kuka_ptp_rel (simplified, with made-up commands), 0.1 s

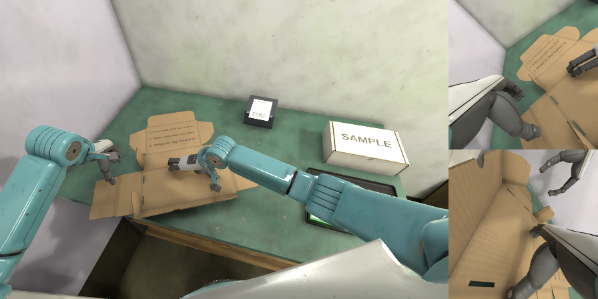R joints 37 12 -54 75 34 -48 -22, 501 -14 -3, 20 -9 -97, 47 89 2, 96, tips 15 -37 105, 21 130 107, 4 130 108. L joints 32 26 -29 98 23 -85 28, 510 211 103, -14 0 -99, -99 4 14, 70, tips 15 -4 124, 21 -89 125, 4 -90 125. Torso joints 405. Base. Head -15 52. Camera 110 -19 615, 60 -16 -79, -26 -97 0

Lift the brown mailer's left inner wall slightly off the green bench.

L: PTP_REL {A1 -3.05, A2 2.97, A3 2.01, A4 1.85, A5 1.72, A6 1.55, A7 -0.91}
L: GRIP(70.0)
